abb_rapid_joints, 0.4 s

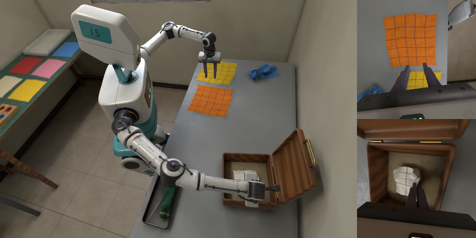R joints 90 50 -107 42 125 -80 -4, 566 -445 38, 6 36 -93, -16 -92 -37, 3. L joints 101 49 -95 95 97 -93 -62, 489 262 138, 0 0 -100, -95 30 0, 45. Torso joints 311. Base. Camera 380 -800 1052, -9 63 -77, 99 -3 -15
T_ROB_R: MoveAbsJ [90.4,50.4,-107.4,41.7,125.0,-79.9,-4.3], vmax, fine, tool0;
T_ROB_R: g_MoveTo 3.2;
T_ROB_L: MoveAbsJ [101.2,49.1,-94.6,94.8,97.5,-93.0,-61.7], vmax, fine, tool0;
T_ROB_L: g_MoveTo 45.3;
Set_torso [311.5];
Set_base [0.0,0.0,0.0];

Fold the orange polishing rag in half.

T_ROB_R: MoveAbsJ [91.2,50.3,-108.9,40.9,126.1,-80.1,-5.1], vmax, fine, tool0;
T_ROB_R: g_MoveTo 34.2;
T_ROB_L: MoveAbsJ [101.1,49.1,-94.7,94.8,97.4,-92.9,-61.7], vmax, fine, tool0;
Set_torso [312.6];
